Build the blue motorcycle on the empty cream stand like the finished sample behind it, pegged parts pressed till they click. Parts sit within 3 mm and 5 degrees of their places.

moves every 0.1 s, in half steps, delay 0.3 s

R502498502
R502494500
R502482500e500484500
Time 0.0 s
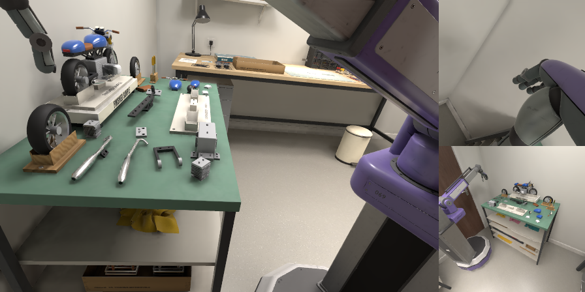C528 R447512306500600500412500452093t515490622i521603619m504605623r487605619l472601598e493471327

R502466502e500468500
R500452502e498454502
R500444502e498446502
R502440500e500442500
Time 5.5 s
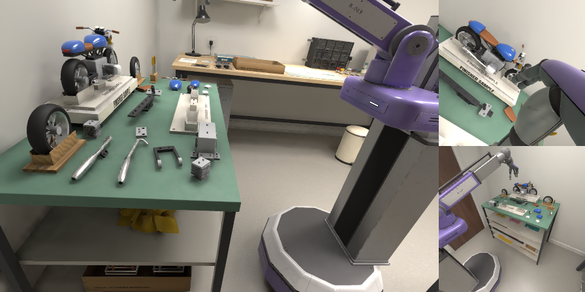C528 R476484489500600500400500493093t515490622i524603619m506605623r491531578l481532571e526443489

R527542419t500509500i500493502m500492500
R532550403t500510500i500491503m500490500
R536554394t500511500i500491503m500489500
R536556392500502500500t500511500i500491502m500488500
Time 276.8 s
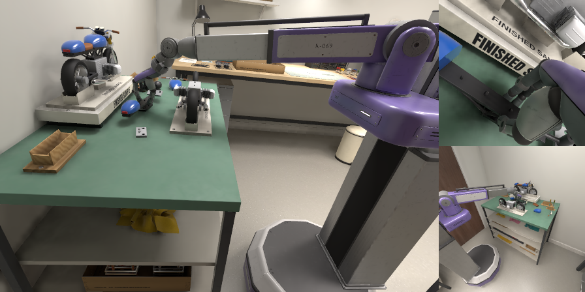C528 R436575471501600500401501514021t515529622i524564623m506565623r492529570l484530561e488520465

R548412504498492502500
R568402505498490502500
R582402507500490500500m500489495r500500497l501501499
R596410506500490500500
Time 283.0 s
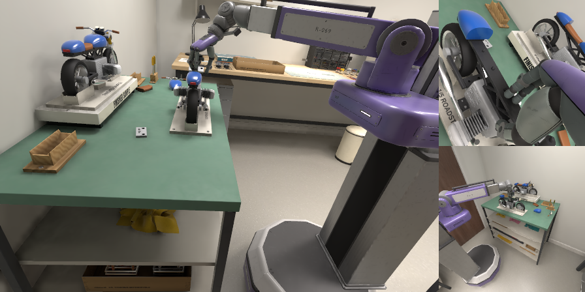C528 R489543482500600500416500445034t515523622i523572623m506572623r491531578l482532570e532494487

Ri501501500
Rm501502501
hold
Rm501502502
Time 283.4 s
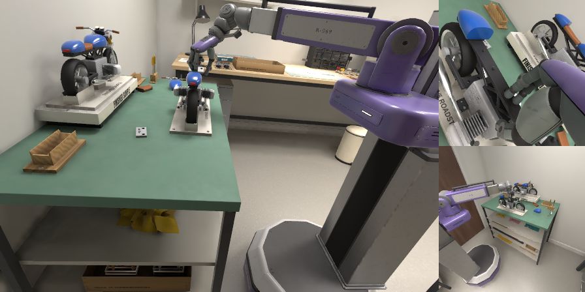C528 R489543481497600499416497445034t515523622i523572623m506571622r491531578l482532570e533495487

R500528500
R500514500
R500500500
R502490500502500494500
R502486500m500502502
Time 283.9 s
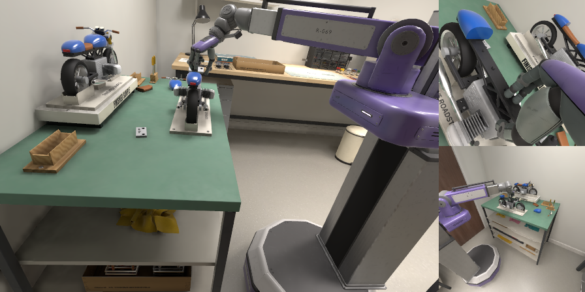C528 R489543482497600499416496446034t515523622i524572623m506572622r491531578l482532570e533495487

R502496500500500498500m499500500
R502512498
R500522500m500499499
R500524500m500499499
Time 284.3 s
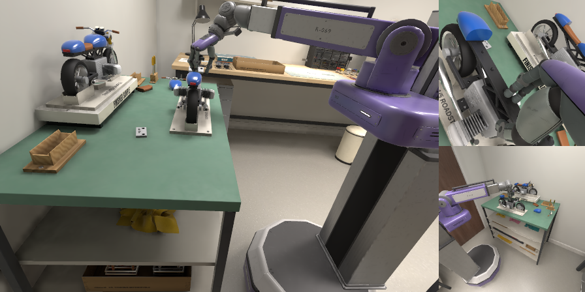C528 R490542482499600499416499445035t515523622i524572623m507574624r491531578l482532570e533493487

R502530502
R502534502
R502534502m500500501
hold
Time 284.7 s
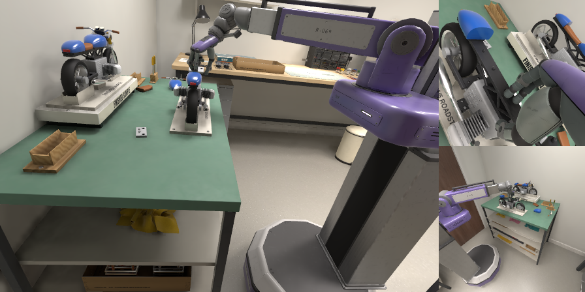C528 R489543481498600499416497445034t515523622i524572623m506572622r491531578l482532570e533495487

Rm501500502
hold
hold
R502516502i499500500
R502500502m501501503
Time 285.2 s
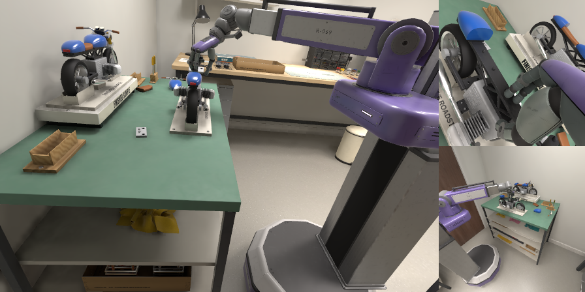C528 R489544481496600497416495446034t515523622i524572623m506572622r491531578l482532570e533496488

R504486502504500496500
R510476506500500502500
R527478515493504516500i501500500m500499499
R539492524485506531500
R545508530482508543500m499500498
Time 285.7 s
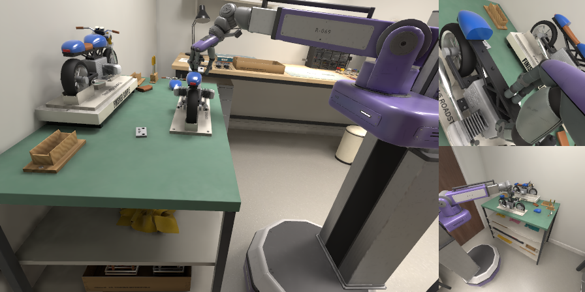C528 R490542482497600499416497445035t515523622i523572623m507573624r491531578l482532570e534494487

R543520530482508549500m499500499
R537530529482508553500
R531540527480508555500
R523548525480508553500
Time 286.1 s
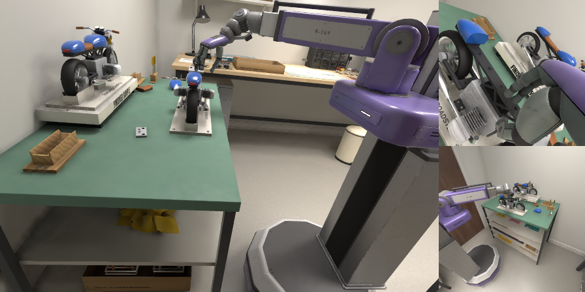C528 R496540486478597490417476450034t515523622i524572623m507572623r491531578l482532570e548498492

R515552523482506551500
R509544518486506541500
R504534512491504526500
R502518506496502512500
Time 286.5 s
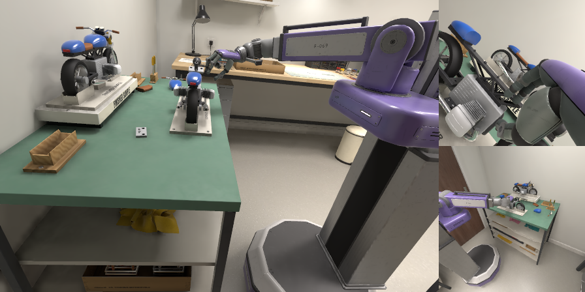C528 R501547491443579480431440460034t515523622i524572623m506572623r491531578l482532570e564519498

hold
R500500500500500500500
hold
hold
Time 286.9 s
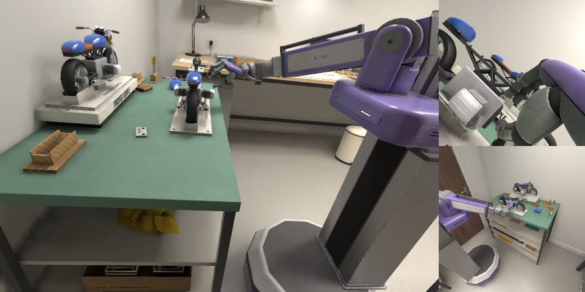C528 R502554494427564477444424467034t515523622i524572623m506572623r491531578l482532570e567534500

R500498498
hold
R498498496
hold
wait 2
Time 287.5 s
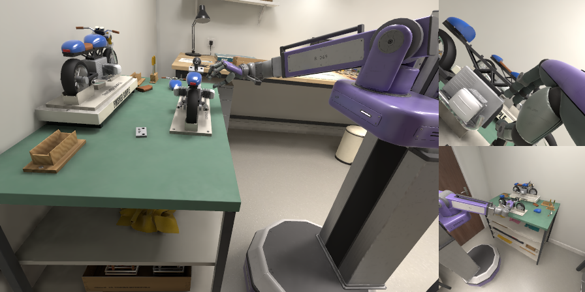C528 R502554494427564477444424467034t515523622i524572623m506572623r491531578l482532570e567534500

R500482500t500496500i500504500m500504500
R500464500t500493500i500507500m500507500
R502456498t500490500i500510500m500510500
R502456498t500490500i500509500m500509500
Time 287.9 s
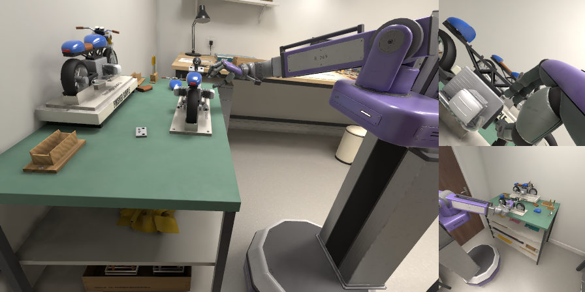C528 R501554494427564477444424467034t515523622i524572623m506572623r491531578l482532570e567534500

R500456500
R500454500
R500458500t500499500
R500464500
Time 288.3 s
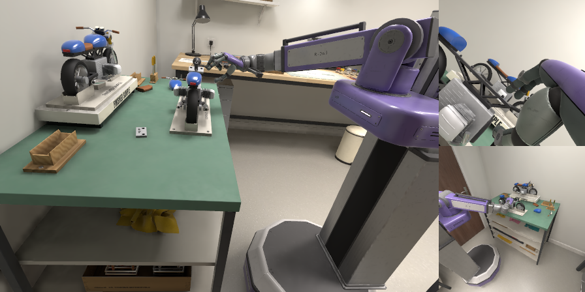C528 R501545494427564477444424467055t515513622i524583623m506583623r491531578l482532570e568527499

R500478500
hold
hold
hold
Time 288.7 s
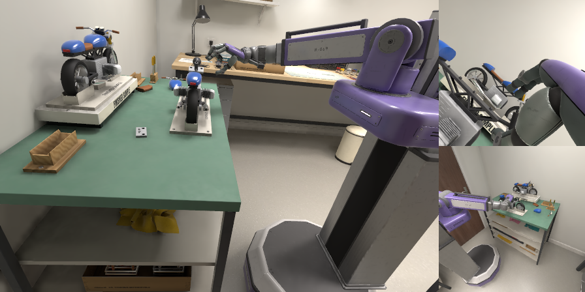C528 R501537494427564477444424467059t515511622i524584623m506584623r491531578l482532570e568520499

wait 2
R500500500
hold
R502500502
hold
R500500500
hold
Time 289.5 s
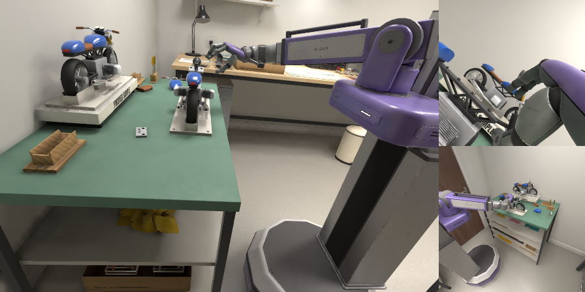C528 R501537494427564477444424467059t515511622i524584623m506584623r491531578l482532570e568520499

B500498500
B500492500
B500483500
B500473500
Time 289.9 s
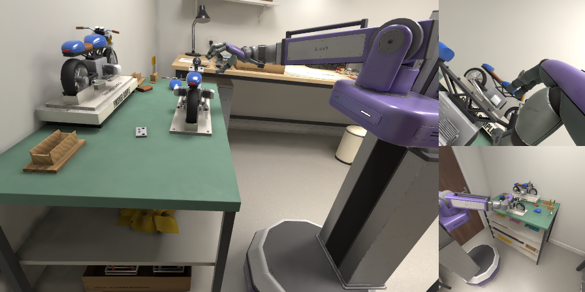C528 R501537494427564477444424467059t515511622i524584623m506584623r491531578l482532570e568520499

B500464499
B500457499
B500450500
B500444500
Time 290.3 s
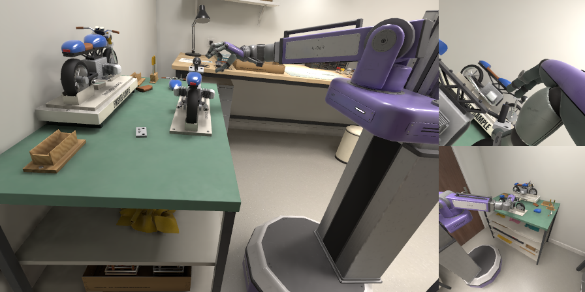C528 R501537502427564477444424467059t515511622i524584623m506584623r491531578l482532570e567520506

B499439499
B499436499
B500433499
B500432499
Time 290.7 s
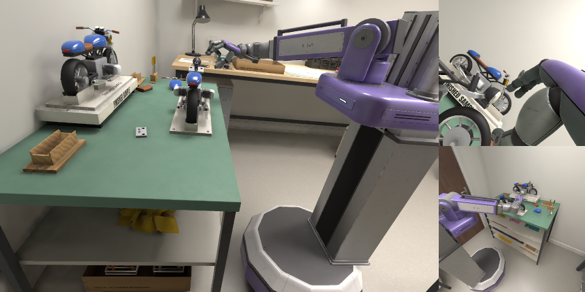C528 R499537525427564477444424467059t515511622i524584623m506584623r491531578l482532570e566520528

B500431499
B500431500
B500434500
B499438499
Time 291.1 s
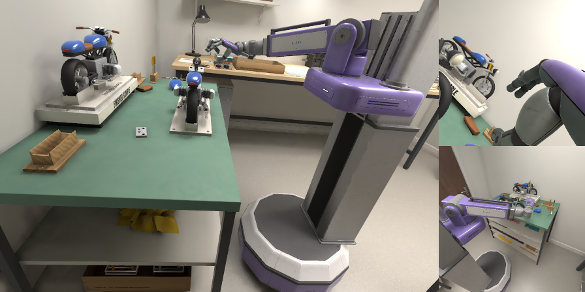C528 R498537555426564477444424467059t515511622i524584623m506584623r491531578l482532570e565520557

B499443499
B500448500
B500455500
B500463499
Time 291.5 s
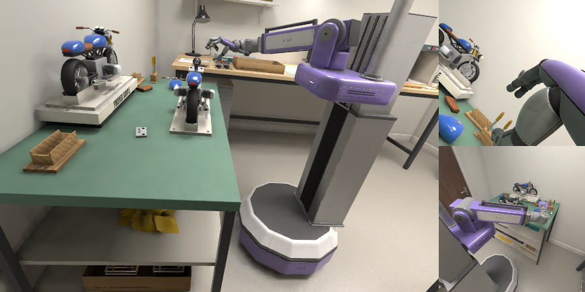C528 R497537584426564477444424468059t515511622i524584623m506584623r491531578l482532570e563520586

B500471499
B500479500
B500489500
hold
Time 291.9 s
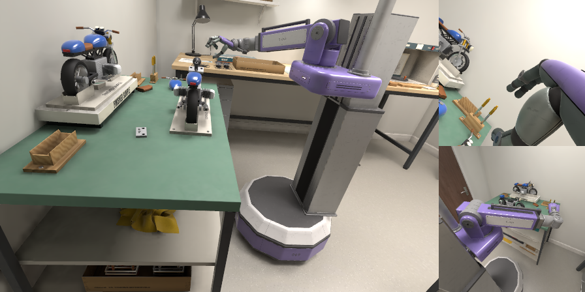C528 R496537603426564477444424468059t515511622i524584623m506584623r491531578l482532570e562520606

hold
hold
hold
R477506483495496486500t500499500i500502500m500502500
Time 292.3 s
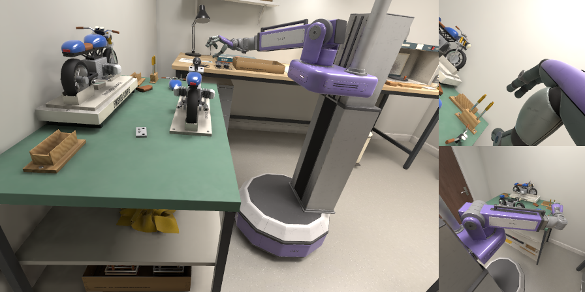C528 R496537607426564477444424468059t515511622i524584623m506584623r491531578l482532570e562520612

R452514462489492470500t500498500
R426522441484490453500
R411526428484490441500t500499500
R401530418485496433500
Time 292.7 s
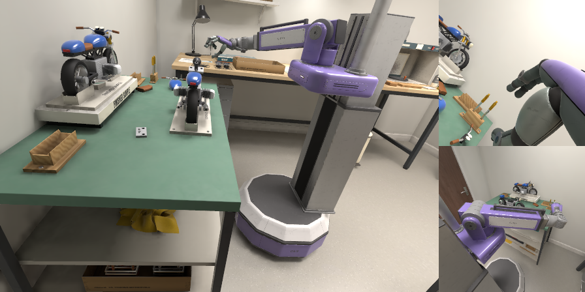C528 R493538604431568474440427468060t515510622i524585623m506585623r491531578l482532570e560519611

R399530416491502430500
R400530414497512430500
R400530414503520434500
R402532414512528439500
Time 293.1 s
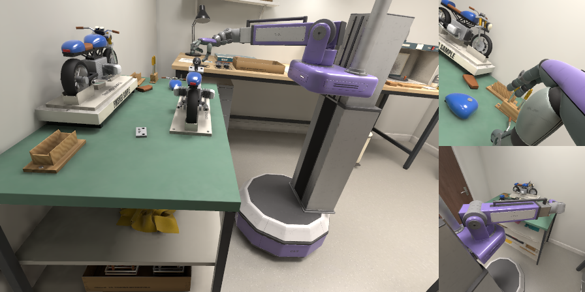C528 R476545589467587463415455471062t515509622i524586623m506586623r491531578l482532570e538512605

R402532414520534447500
R404532412526540461500
R404532410531544473500
R408532412532544489500
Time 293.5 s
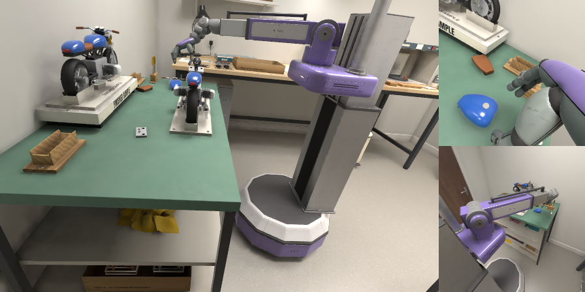C528 R457552571505595469401500485062t515509622i524586623m506586623r491531578l482532570e508505588

R410534412532542501500
R421530419528536511500
R431526429523530519500
R450520446515520519500
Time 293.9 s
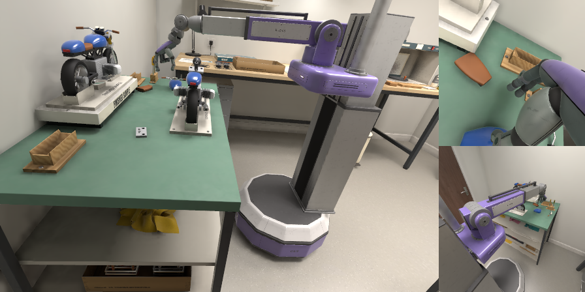C528 R437560553515598487403517517062t515509622i524586623m506586623r491531578l482532570e484504559

R469514465509512516500
R485508485504506508500
hold
hold
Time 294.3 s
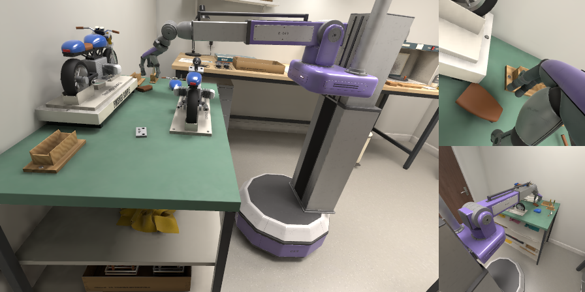C528 R423565540503600499407503537062t515509622i524586623m506586623r491531578l482532570e475511536

hold
hold
hold
hold
R504496504
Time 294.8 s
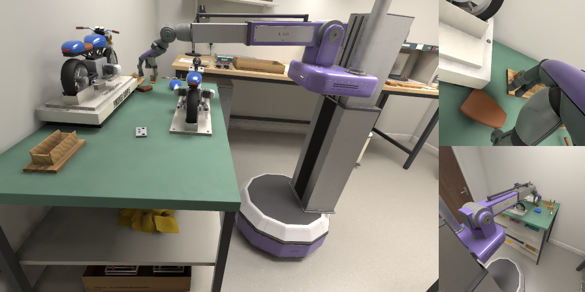C528 R422566539501600500408500538062t515509622i524586623m506586623r491531578l482532570e474513532

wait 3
R494518492500502502500
R485538485
R481550483
R483550485
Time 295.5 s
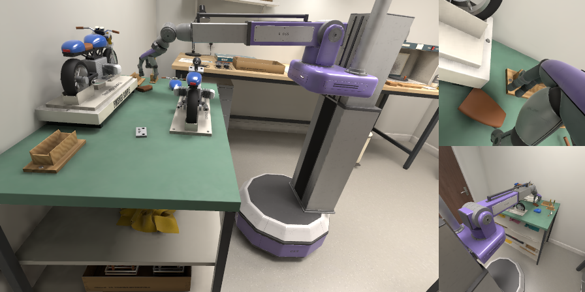C528 R422566539501600500408500538062t515509622i524586623m506586623r491531578l482532570e474513533

R492544490
R498532496t500501500i500498500m500498500
R502518502t500505500i500495500m500495500
R504506502
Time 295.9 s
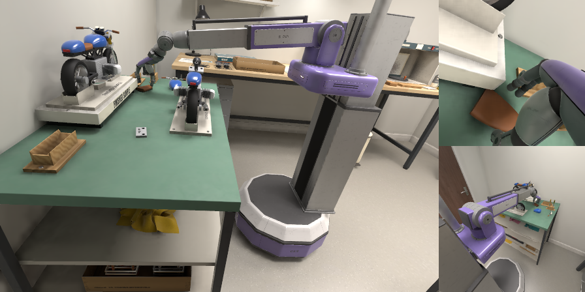C528 R419575536500600500408500539062t515509622i524586623m506586623r491531578l482532570e471521530

Ri500495500m500495500
Rt500502500i500495500m500495500
Ri500495500m500495500
Rt500502500i500495500m500495500
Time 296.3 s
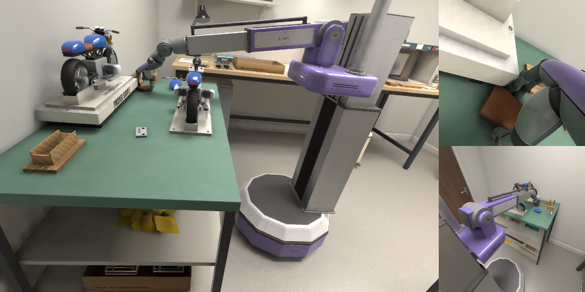C528 R418580535500600500408500539055t515512622i524582623m506582623r491531578l482532570e470526529

Rt500503500i500495500m500495500
Rt500504500i500495500m500495500
Rt500499500i499500500m500498500
Rt500506499i499497500r500500499l501500500
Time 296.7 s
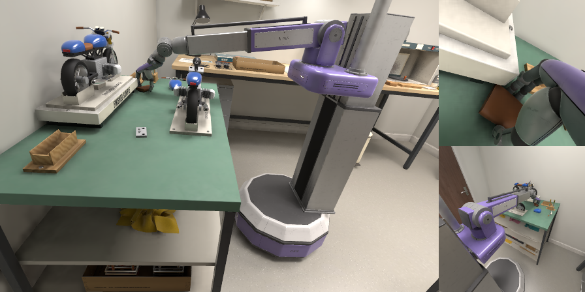C528 R419580535500600500408500539048t515514622i524577623m506576623r491531578l482532570e471526529

Rt501513498i499495500m500496499r500499496l501499497
Rt501517497i499492499m500494498l502499496
Rm500493498r500499496
Rt501517497i499489499m500490498r500499496l502500496
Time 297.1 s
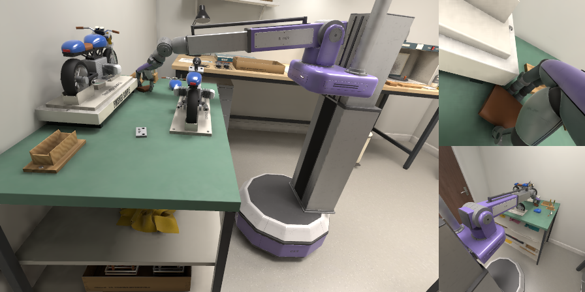C528 R419580535500600500408500539045t515515622i524575623m506574623r491531578l482532570e471525529

Rm500491498r500499496l502499496
Rr500499496
Rr500499496l501499496
hold
